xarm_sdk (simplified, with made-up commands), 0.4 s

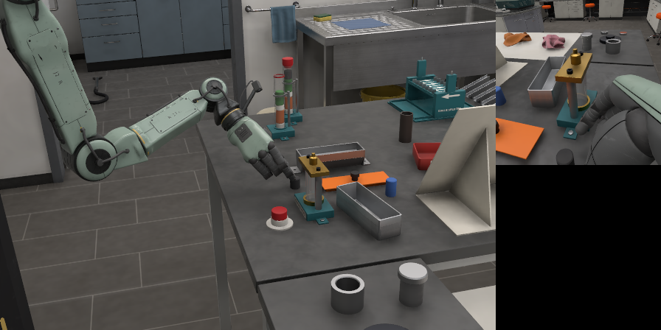R 574 -194 54, 54 -30 -79, -48 -87 0, 30, tips 20 22 149, 20 91 150, 8 53 90, -14 49 79. Base. Camera -282 -1165 647, 55 73 -41, 78 -62 -5
arm.set_servo_cartesian([573.9, -194.1, 54.4, -180.0, -37.9, -29.0])
arm.set_gripper_position(224)
arm.move_thumb(19.6, 22.1, 148.6)
arm.move_index(19.8, 90.7, 150.0)
arm.move_middle(7.8, 52.5, 89.6)
arm.move_ring(-13.6, 48.9, 79.5)
base.move(0.0, 0.0, 0.0)

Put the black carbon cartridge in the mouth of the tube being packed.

arm.set_servo_cartesian([588.2, -201.5, 30.0, -180.1, -37.9, -28.9])
arm.set_gripper_position(162)
arm.move_thumb(19.4, 28.1, 148.7)
arm.move_index(19.9, 82.7, 150.0)
arm.move_middle(7.8, 52.4, 89.1)
arm.move_ring(-13.6, 49.1, 79.6)
